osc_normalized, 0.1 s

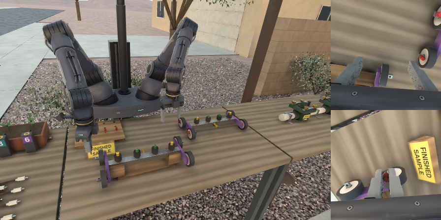R 522 -250 124, -1 0 -100, -96 26 1, 11. L 436 149 155, 0 0 -100, -11 99 0, 82. Base. Camera 1186 -211 641, -81 35 -47, 37 93 6

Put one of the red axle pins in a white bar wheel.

[0.130, 0.021, 0.002, 0.009, -0.005, 0.080, 0.87, 0.000, 0.000, 0.000, 0.000, 0.000, 0.000, -0.49, 0.000, 0.000, 0.000]
